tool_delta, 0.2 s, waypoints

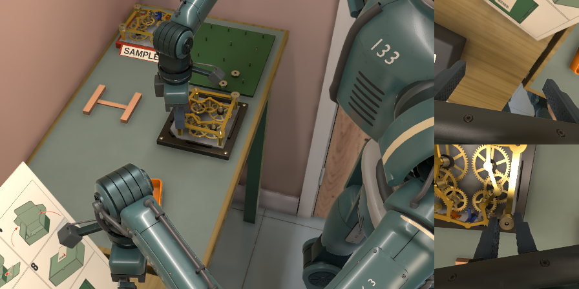R -67 874 886, 3 100 0, 3 0 -100, 22. L -113 803 464, 0 100 0, 3 0 100, 110. Base. Camera 940, 1 73 68, 100 -1 0

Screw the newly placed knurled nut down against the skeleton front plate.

R500499500500500495478 L500500500 B500500500
